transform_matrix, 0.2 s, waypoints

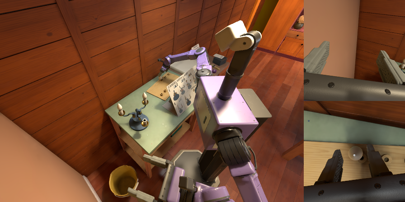R 332 -764 103, 40 -17 -90, -40 -92 0, 48. L 432 363 546, 94 -34 -7, -35 -93 -13, 94. Base. Camera 380 496 1001, 3 -69 -72, -100 -1 -4
right matrix: 0.828 -0.395 0.398 0.332 -0.355 -0.919 -0.174 -0.764 0.434 0.002 -0.901 0.103; gripper: 0.048
left matrix: 0.019 -0.350 0.936 0.432 -0.148 -0.927 -0.344 0.363 0.989 -0.132 -0.070 0.546; gripper: 0.094
base: 0.000 0.000 0.000

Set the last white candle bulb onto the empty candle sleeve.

right matrix: 0.826 -0.395 0.401 0.332 -0.356 -0.919 -0.172 -0.763 0.436 -0.001 -0.900 0.073
left matrix: 0.020 -0.350 0.937 0.433 -0.148 -0.927 -0.344 0.363 0.989 -0.132 -0.070 0.546
